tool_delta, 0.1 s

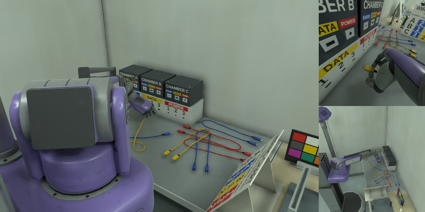R -64 623 1118, 15 90 41, 87 8 -48, 0, tips 18 35 104, 19 60 104, 7 32 70, -8 29 64, -17 31 57. Base. Camera 1423, -1 46 89, 100 2 0

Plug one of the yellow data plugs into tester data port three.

R515508517495501512500t500506496i501492495m500500500r499500499l501500501
